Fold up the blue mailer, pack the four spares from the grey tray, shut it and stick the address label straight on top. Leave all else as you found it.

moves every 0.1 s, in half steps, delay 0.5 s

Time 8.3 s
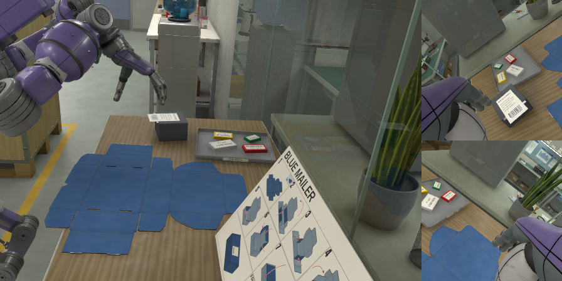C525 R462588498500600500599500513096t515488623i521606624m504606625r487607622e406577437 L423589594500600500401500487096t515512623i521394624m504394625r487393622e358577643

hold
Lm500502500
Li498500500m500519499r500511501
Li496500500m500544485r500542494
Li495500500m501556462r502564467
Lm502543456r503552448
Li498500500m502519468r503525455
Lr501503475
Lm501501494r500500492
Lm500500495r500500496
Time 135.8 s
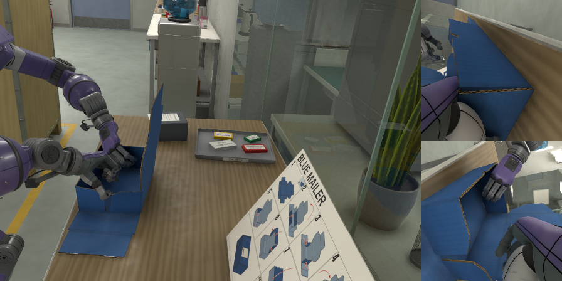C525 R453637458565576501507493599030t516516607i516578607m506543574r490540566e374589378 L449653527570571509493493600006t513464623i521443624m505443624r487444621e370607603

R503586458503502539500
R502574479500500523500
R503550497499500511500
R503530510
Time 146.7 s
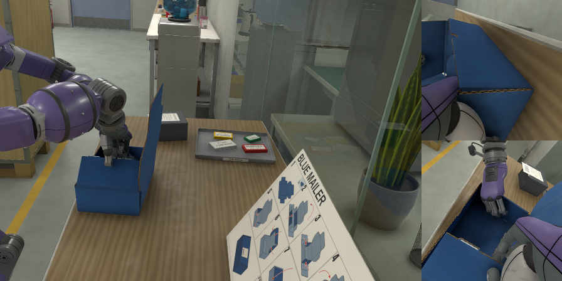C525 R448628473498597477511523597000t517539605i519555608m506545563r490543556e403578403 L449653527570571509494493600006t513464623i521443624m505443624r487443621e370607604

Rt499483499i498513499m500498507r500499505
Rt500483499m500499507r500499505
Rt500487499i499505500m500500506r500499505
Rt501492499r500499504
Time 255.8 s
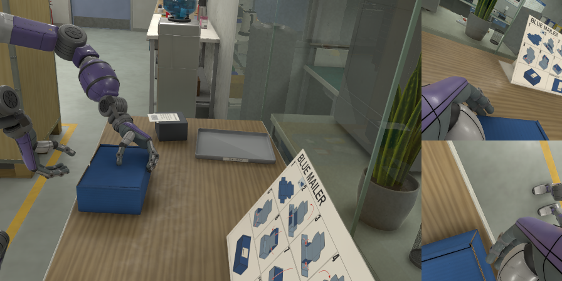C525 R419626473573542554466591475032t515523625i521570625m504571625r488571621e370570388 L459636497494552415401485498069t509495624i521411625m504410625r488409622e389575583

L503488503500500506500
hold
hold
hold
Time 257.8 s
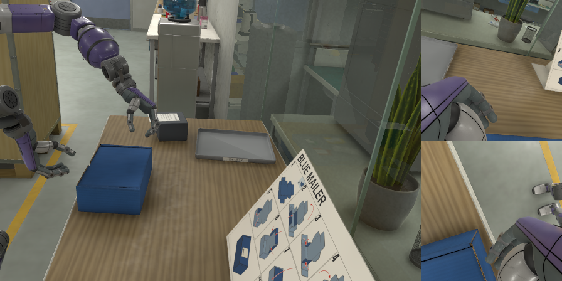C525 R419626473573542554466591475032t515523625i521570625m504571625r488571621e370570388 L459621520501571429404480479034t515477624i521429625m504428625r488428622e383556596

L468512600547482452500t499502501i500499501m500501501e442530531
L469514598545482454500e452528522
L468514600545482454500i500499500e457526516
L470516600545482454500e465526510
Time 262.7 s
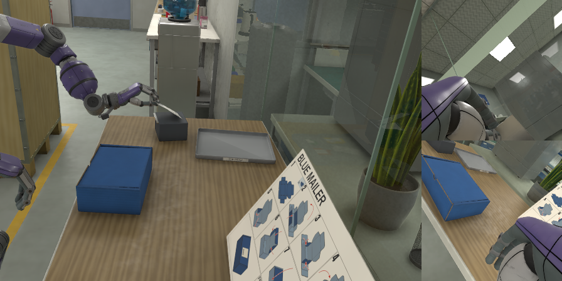C525 R408619415500600500586500550030t515525624i521569625m504570625r488570621e323553371 L462624594587543524459590489000t515457623i520446625m504448625r488454620e361578610

hold
hold
hold
L494502479500502500500e508496498
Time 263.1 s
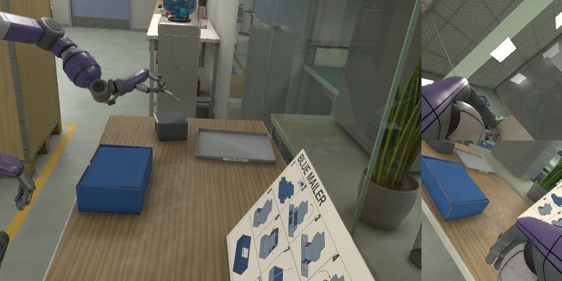C525 R408619415500600500587500550030t515525624i521569625m504570625r488570621e323553371 L467611596587543524459590489000t515457623i520446625m504448625r488454620e360573612

L487504454500504500500
L477504417502508499500t501483493
L467506391504510501500
L462506372504512501500e524516481
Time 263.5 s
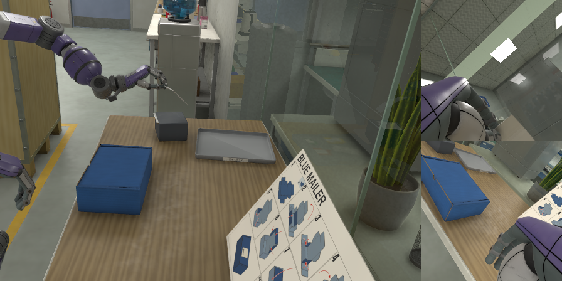C525 R408619415500600500586500550030t515525624i521569625m504570625r488570621e323553371 L468609596587543524459590489000t515457623i520446625m504448625r488454620e359572613

R502500501 L462506374504512501500e530516475
R517500516500494500500 L462506372504514501500e535520469
R535500534501488502500 L461508370504514501500e538526464
R563500561503480503500 L461506370504512501500e542530457
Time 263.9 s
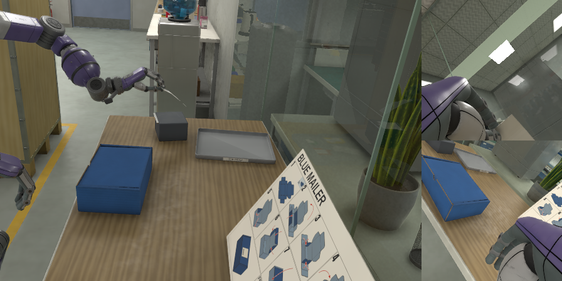C525 R408619415500600500586500550030t515525624i521569625m504570625r488570621e323554371 L465609587588543522458590491000t515457623i520446625m504448625r488454620e361573612

R584500582503472503500e618542521 L461506370504512501500e544532448
R596500596503466503500e636538534 L462508372504514501500e544534442
R599496599503464503500 L461508370504514501500e544536434
R599498601503466503500 L461506370504514501500e543538425
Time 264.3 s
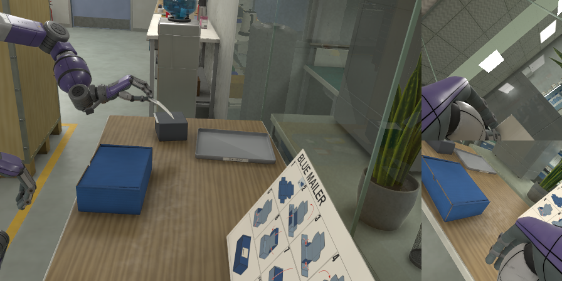C525 R410619416500600500586500551030t515525624i521569625m504570625r488570621e325554371 L457611561589543515457590497000t515457624i520446625m504448625r488454620e366577607

R596498596505468503500 L462504374504512501500e538534423
R590500591505468503500 L464506381504512501500e534532422
R576498576502474501500 L470504400502510501500e526526430
R556500557502480499500 L477504427502508501500e516518448
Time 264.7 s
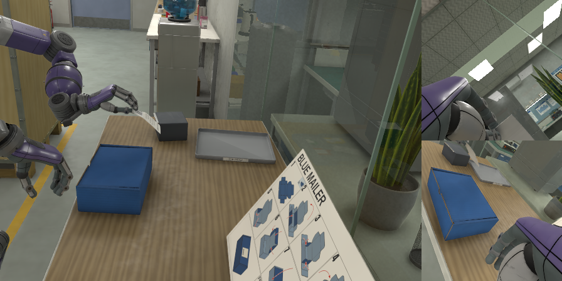C525 R425619431497600502575501566030t515525624i521569625m504570625r488570621e346562375 L450612534590543509457590504000t515457624i520446625m504448625r488454620e375583597

R535498536502488499500 L485502454
R515500515 L494500479
L498500492500502500500
hold
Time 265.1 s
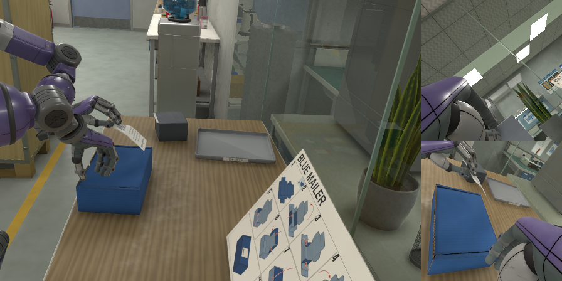C525 R446619453493600504555500584030t515525624i521569625m504570625r488570621e377568394 L441613505590543501457590511000t515457624i520446625m504448625r488454620e385592578

hold
R501504518500494500500 L501512502499500496500
R504506543500484500500 L498526501500500492500t500484494m500508496
R505510577500472500500 L496540501499500490500
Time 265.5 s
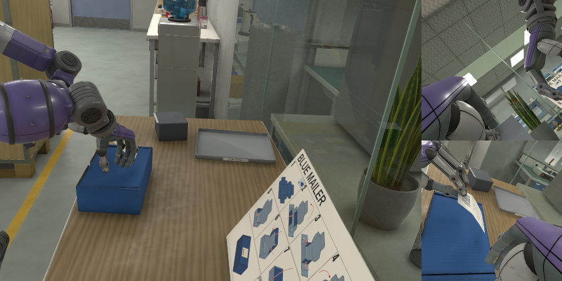C525 R452618460492600504548500588030t515525624i521569625m504570625r488570621e382569400 L439614497590544500457589513000t515457624i520446625m504448625r488454620e386593573

R506514602500462500500 L496544499499500488500e493524481
R504520615500460500500 L494546500
R499522608500468500500 L492540500
R492528590499480498500 L487534499
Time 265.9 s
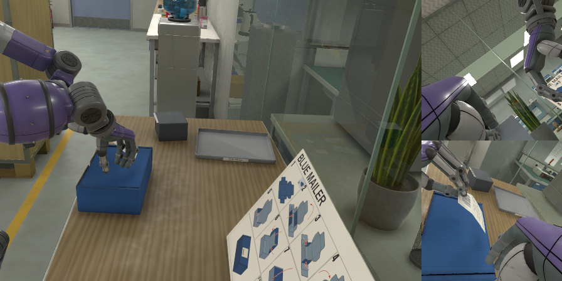C525 R452619462492600504546500589030t515525624i521569625m504570625r488570621e384570402 L439615497591542499458590513000t515457624i520446625m504448625r488454620e385595573

R487532572499488498500 L483534499
R487530551e508510529 L484530501
R490524532500500500500 L488524501
R492526517 L496514501
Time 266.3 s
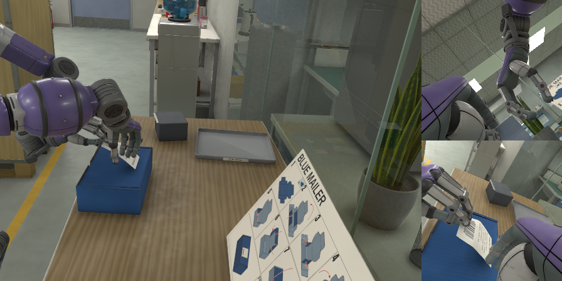C525 R453622480491600502525500597030t515525624i521569625m504570625r488570621e392572416 L438622497593536499464593513000t515457624i520446625m503448625r488454620e384599570

R491534507 L504506499
R496536499 L508500500
R499532498 L508500500
R500526500 L506500500
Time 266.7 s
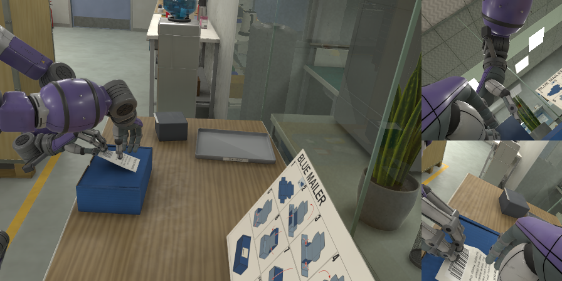C525 R451628495491600501515500599030t515525624i521569625m504570625r488570621e395575427 L435629497593536499464593513000t515457624i520446625m503448625r488454620e381603569

R500520500
R498518499
R498516499
Rt498500500
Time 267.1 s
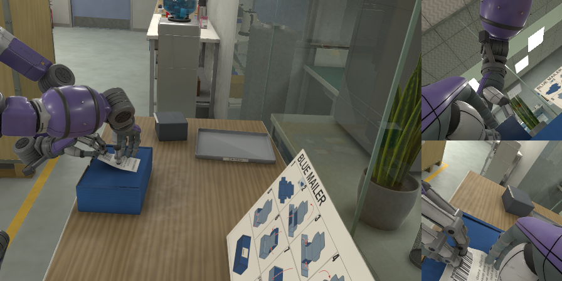C525 R449634497491600501516500599030t515525624i521569625m504570625r488570621e395579428 L435631497593536499464592513000t514457624i520446625m503448625r488454620e381604568

hold
Lt500487495i501509497m501506497
Lt500496499i500503499m500502499
Rt497501500 Lt500501500i500499500m500499500r500499500
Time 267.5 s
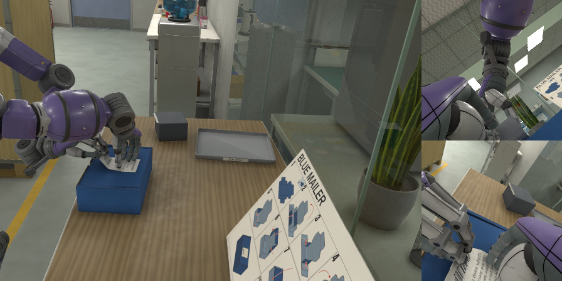C525 R450636497492600501516500599030t516524624i521569625m504569625r488570621e395579429 L436632497593537499464592513000t514458624i520446625m503448626r488454620e381604568

Lt500501500r500498500
Lt500501500i499498500m500498500r500497500
Lt500500499i499497500m500497500r500497500
Lt500504499i500494500m500493500r500492501
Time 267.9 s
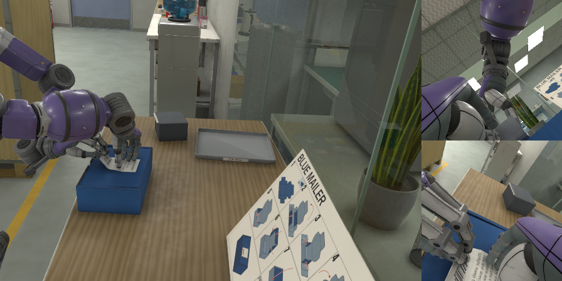C525 R450636497492600501516500599030t516524624i521569625m504569625r488570621e395579429 L436631497593537499464592513000t514458624i520446625m503448626r488454620e381604568

Rt496502500 Lt500506499i501494500m500493500r500491501
Lt500506499i501497500r499490501
Rm500501501
Lt500503500i501498500m501498499r499494500
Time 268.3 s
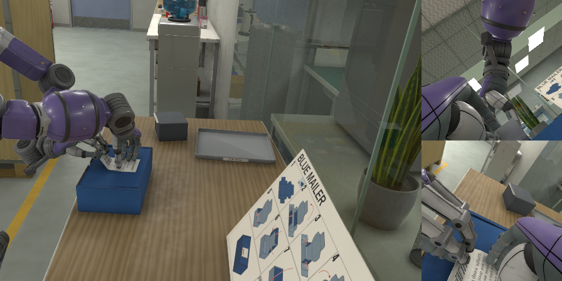C525 R450636497492600501516500599031t516523624i521569625m504569625r488570621e395579429 L436631497593536499464593513002t514462625i520444625m503446626r488452620e381603568

L498498501t501504500i501496500m501496499r500494500
Rt499501500m500502502 L494496502t500503501e504494499
Rt500501500 L492494500
L491496498
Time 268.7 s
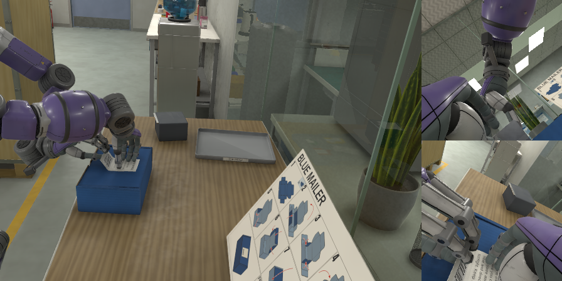C525 R449636497492600501516500599030t514524624i521569625m504569624r488570621e395580429 L436631497593536499464593513013t514467624i520439625m503439626r488443621e381603568

Rm500502502 L489496499r500499500
Rt501501500 L487498499
Rm500503502 L485498500
L484500501
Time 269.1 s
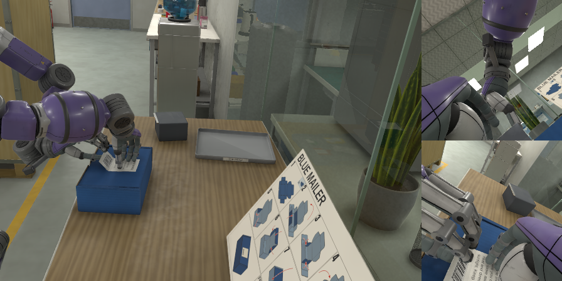C525 R449636498492600502516499599029t513525624i521569625m504569624r488570621e395580429 L435630497593536499464592513021t515472624i521436625m504435625r488435621e381603568

Rt502500500m500504503 L482500501
L482502501
Le490510503
L498500499
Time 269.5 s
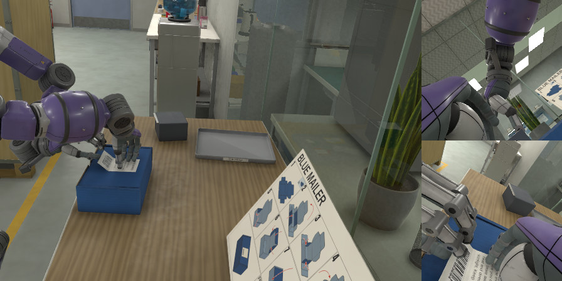C525 R450636498492600502516499599029t513525624i521569625m504568625r488570621e395580429 L433629496593536499464592513022t515472625i521435625m504435625r488434621e381603569

Rm500505503 L500500500
hold
Rt500499500
Rm500506502 L492498500
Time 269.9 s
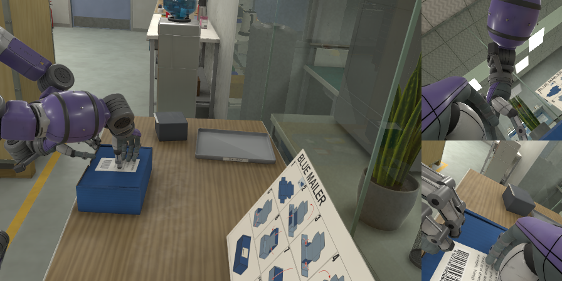C525 R450636498493600502516499599029t515525624i521569625m504568625r488570621e395580429 L428629497593536499464592513022t515472625i521435625m504435625r488434621e379605569

L479496500t500503499i500497500m500497500r500498500e485514506
L460488499t500508499i500491500m500492500r500492500e468526513
R499510496m499506503 L446480501t500513500i500486500m500486500r500488500e455534519
R499496496m499506503 L438470501t500516500i500484500m500484500r500486501e455532519
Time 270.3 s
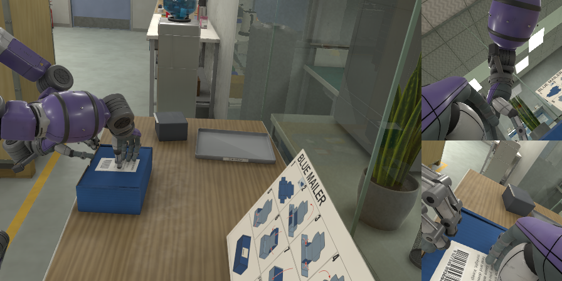C525 R450636498493600502516499599029t515525624i521569625m504568625r488570621e395580428 L428629497593536499464592513022t515472625i521435625m504435625r488434621e379605570

R495482497m499506503 L436468501r500488500e456530514
R475476499 L442470500e458528512
R450480500m500498499 L451474502e459526509
R435500500m500496498 L465482502e468520505
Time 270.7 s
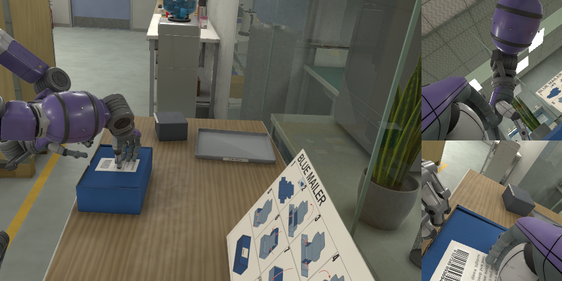C525 R450636497492600502516499599030t515524624i521569625m504569625r488570621e394580428 L420627496593537499464592513036t515478624i521427625m504428625r488427621e373609572

R439514498m501495498 L479490500e478512502
R462526498 L492496500e488506501
R485532498
R498524501
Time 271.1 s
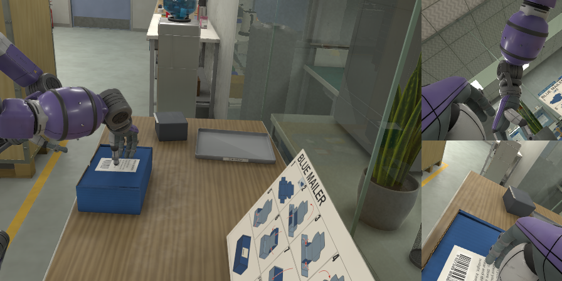C525 R446633497492600501516500599033t515524624i521569625m503574628r488570621e394578426 L410621497593537499464592513058t514490624i521416625m504416625r488416622e367614574

R500510500
R499496498m499502501
R500482494
R502482479m499502501
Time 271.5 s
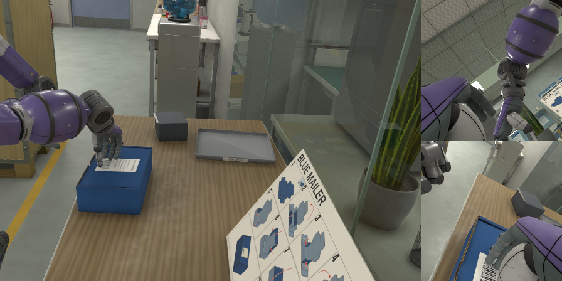C525 R436636497492600501516500599030t515524624i521569625m504569626r488570621e391579418 L406619497593536499464592513059t514490624i521416625m504416625r488415621e362617575

R502492462e491488476
R500514469m501500500
R501526487m501499500
R500524500 L500502500
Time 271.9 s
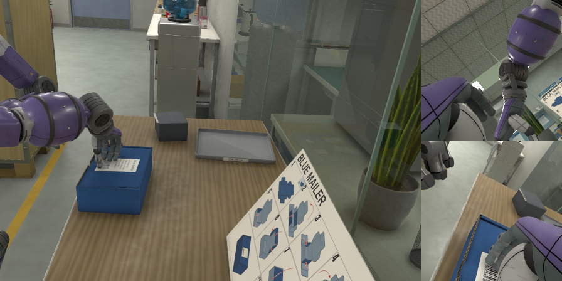C525 R436636497492600501516500599030t515524624i521569625m504569625r488570621e390580417 L406619497593536499464592513059t514490624i521416625m504416625r488415621e362617575

hold
R499496496m499502501
R503480495
R527474499m499502501
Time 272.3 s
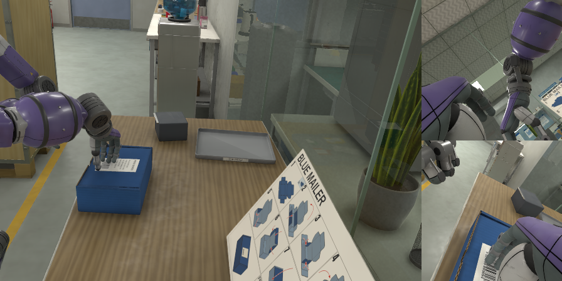C525 R436637491492600502516500599030t515524624i521569625m504569625r488570621e389580414 L406619497593536499464592513059t514490624i521416625m504416625r488415621e361617575

R551478502
R563494503m501500500
R561508502m501499500
R537522500
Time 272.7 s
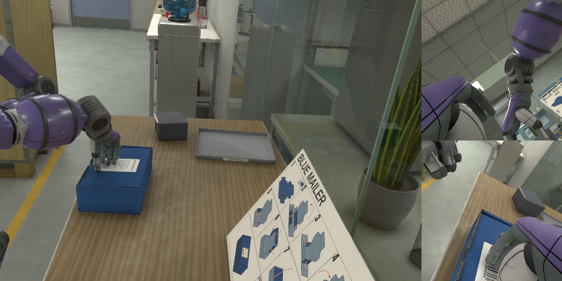C525 R436636491492600501515500599030t515524624i521569625m504569625r488570621e389580414 L406620497593536499464592513059t514490624i521416625m504416625r488415621e361617575

R516528499
R502524499
R500510500
R499494498m499502501
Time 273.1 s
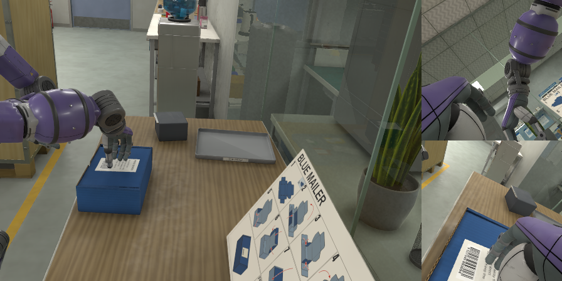C525 R446633492491600501515500599031t515524624i521569625m504570626r488570621e392578420 L406619497593536499464592513059t514490624i521416625m504416625r488415621e361617575

R498480494
R500480477m499502501e498484480
R499494461e495488474
R499516467m501500500
